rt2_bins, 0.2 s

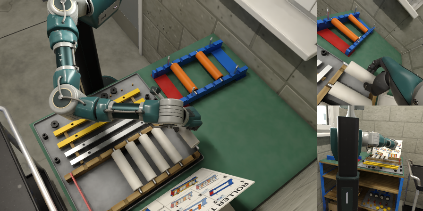R 607 -206 117, -4 -9 -100, 37 92 -10, 31, tips 15 24 124, 24 70 126, 7 70 126, -10 40 59, -21 41 53. Base. Camera 746 -657 1013, -25 45 -86, 83 55 5

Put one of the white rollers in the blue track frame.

0 125 154 149 126 130 126 213 128 125 130 128 130 129 128 130 128 128 129 127 128 128 127 128 128 128
